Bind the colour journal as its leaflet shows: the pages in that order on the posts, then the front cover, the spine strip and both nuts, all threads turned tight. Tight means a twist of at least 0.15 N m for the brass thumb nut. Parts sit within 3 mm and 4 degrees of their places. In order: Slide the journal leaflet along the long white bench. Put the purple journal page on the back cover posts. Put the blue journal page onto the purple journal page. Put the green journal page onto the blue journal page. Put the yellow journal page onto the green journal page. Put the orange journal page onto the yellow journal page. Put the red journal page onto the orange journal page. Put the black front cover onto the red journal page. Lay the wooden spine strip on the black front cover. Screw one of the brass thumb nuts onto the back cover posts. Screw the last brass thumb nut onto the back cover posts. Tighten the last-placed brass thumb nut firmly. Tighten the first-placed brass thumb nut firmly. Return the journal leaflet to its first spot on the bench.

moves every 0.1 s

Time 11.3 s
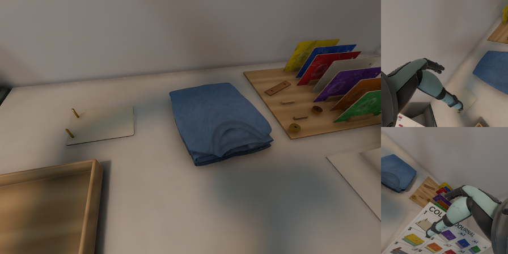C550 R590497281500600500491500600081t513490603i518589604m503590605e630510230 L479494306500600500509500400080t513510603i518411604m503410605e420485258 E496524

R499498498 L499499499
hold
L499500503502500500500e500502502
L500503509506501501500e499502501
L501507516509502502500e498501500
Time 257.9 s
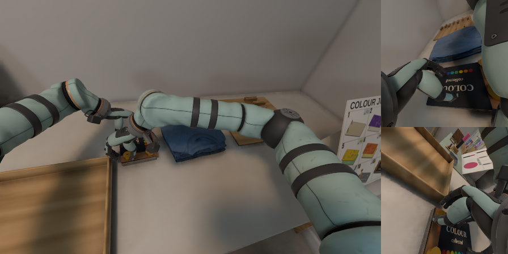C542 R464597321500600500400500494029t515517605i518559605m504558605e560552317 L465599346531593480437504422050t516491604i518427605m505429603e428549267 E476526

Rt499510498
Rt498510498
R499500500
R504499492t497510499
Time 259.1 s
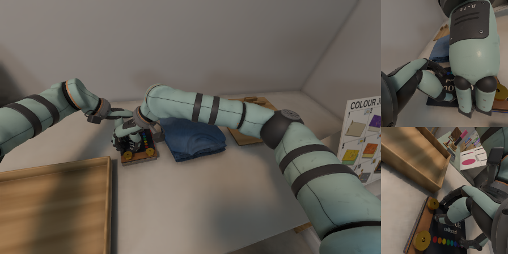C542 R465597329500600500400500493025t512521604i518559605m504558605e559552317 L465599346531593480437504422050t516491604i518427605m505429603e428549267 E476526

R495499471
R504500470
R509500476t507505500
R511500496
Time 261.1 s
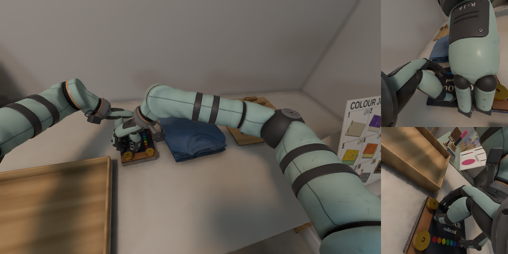C542 R465597329500600500400500493026t513520605i518559605m504558605e559552317 L465599346531593480437504422050t516491604i518427605m505429603e428549267 E476526

R495500471
R504500470e508494500
R509499477
R511499496
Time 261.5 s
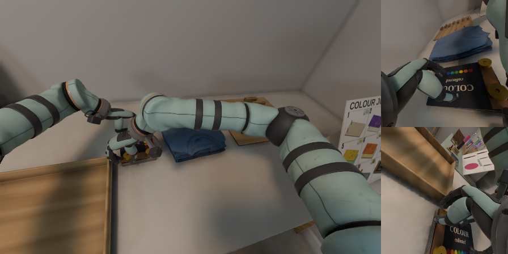C542 R467597318500600501400500494027t512519605i518559605m504558605e562550318 L465600346531593480437504422050t516491604i518427605m505429603e428550267 E476526

R510500516
R503501529
R497501534
R491501523
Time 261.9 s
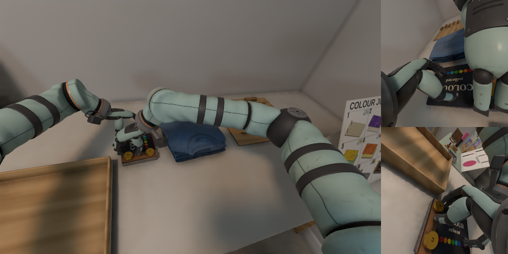C542 R468597328500600500400500493027t513520605i518560605m504559605e562551318 L465600346531593480437504422050t516490604i518427605m505428604e428550267 E476526

R487500506
R489500485
R495499471
R504499471
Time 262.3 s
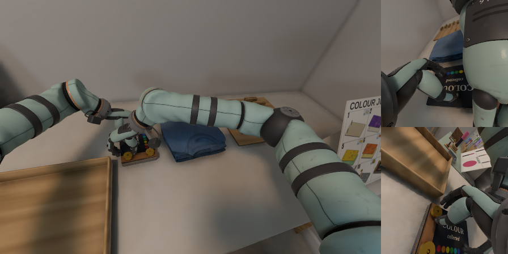C542 R464597323500600501400500494031t507515605i518559605m504558605e560550317 L465600346531593480437504422050t516491604i518427605m505429603e428550267 E476526

R509500476
R511500496
R510500516
R504500529
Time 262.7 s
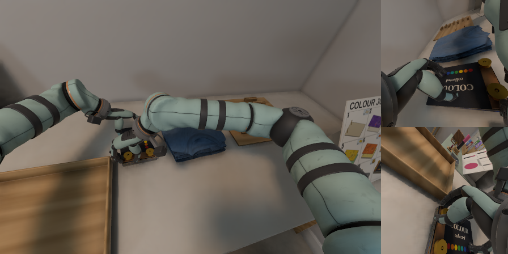C542 R469597321500600500400500493027t513520605i518559605m504561606e564550318 L465600346531593480437504422050t516490604i518427605m505428604e428550267 E476526

R497501534
R491501523
R487500508
R491500501
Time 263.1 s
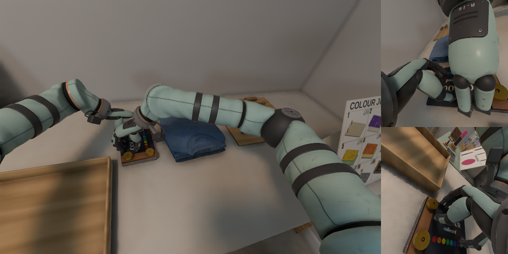C542 R465597330500600500400500493026t513520605i518559605m504558605e559551317 L465600346531593480437504422050t516491604i518427605m505429603e428550267 E476526

hold
R499500500
hold
R499500498
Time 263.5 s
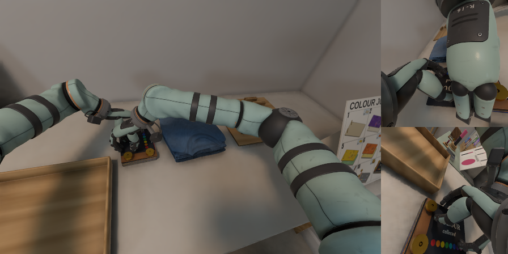C542 R465597330500600500400500494026t513520605i518559605m504558605e559551318 L465600346531593480437504422050t516490604i518427605m505428603e428550267 E476526

R498500485
R498500472
R504499471
R509499476e511495500
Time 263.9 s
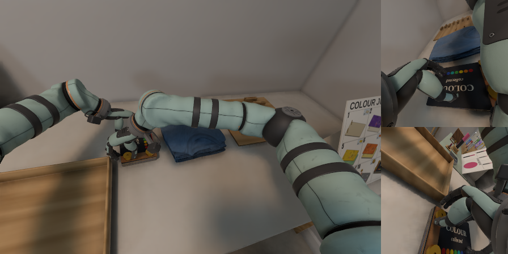C542 R465597322500600501400500494032t508514605i518559605m504558605e561550317 L465600346531593480437504422050t516491604i518427605m505429603e428550267 E476526

R511500496t504505499e511496500
R510500516t501502500
R504501529
R497501534t499499500
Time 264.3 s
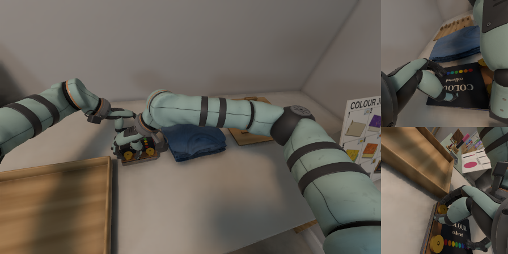C542 R469597324500600500400500493027t513521605i518560605m504561606e564549318 L465599346531593480437504422050t516490604i518427605m505428604e428549267 E476526

R491500523
R487500505
R490500485
R495500472
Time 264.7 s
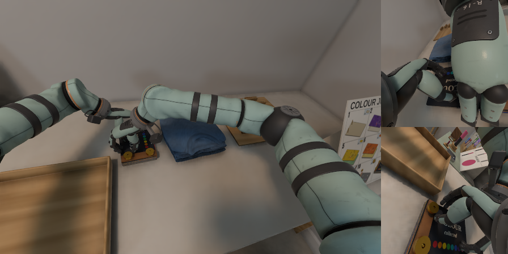C542 R465597328500600500400500493026t512520604i518559605m504558605e559550318 L465599346531593480437504422050t516491604i518427605m505429603e428549267 E476526

R503500471
R509500476t506505500
R511500496
R510500516
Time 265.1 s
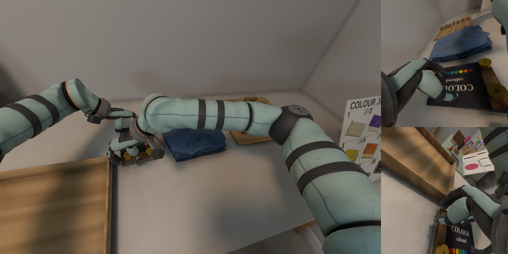C542 R468597318500600501400500494026t513519604i518559605m504558605e564549318 L465599346531593480437504422050t516490604i518427605m505428604e428549267 E476526

R504500529t500501500
R497500533
R491501523
R487500506
